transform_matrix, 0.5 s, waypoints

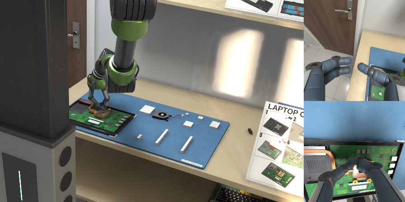R 499 115 895, 2 -16 -99, 14 -98 16, 0, tips 0 -8 143, 12 -6 140, -12 12 146. L 461 372 1118, 71 15 -68, 18 -98 -2, 12, tips 0 15 129, 12 -14 130, -12 -14 131. Base. Camera -997 -737 1854, 82 33 -47, 41 -91 7
right matrix: 0.990 0.142 0.019 0.499 0.143 -0.977 -0.155 0.115 -0.003 0.157 -0.988 0.895; gripper: 0.000; thumb: 0.000 -0.008 0.143; index: 0.012 -0.006 0.140; middle: -0.012 0.012 0.146
left matrix: 0.676 0.181 0.714 0.461 0.109 -0.983 0.146 0.372 0.728 -0.021 -0.685 1.118; gripper: 0.012; thumb: 0.000 0.015 0.129; index: 0.012 -0.014 0.130; middle: -0.012 -0.014 0.131
base: 0.000 0.000 0.000

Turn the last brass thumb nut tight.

right matrix: 0.994 0.108 0.013 0.502 0.108 -0.982 -0.157 0.112 -0.004 0.157 -0.988 0.897; gripper: 0.014; thumb: 0.000 -0.017 0.145; index: 0.012 0.012 0.144; middle: -0.012 0.021 0.146
left matrix: 0.677 0.181 0.714 0.461 0.108 -0.983 0.147 0.371 0.728 -0.022 -0.685 1.118; middle: -0.012 -0.014 0.130
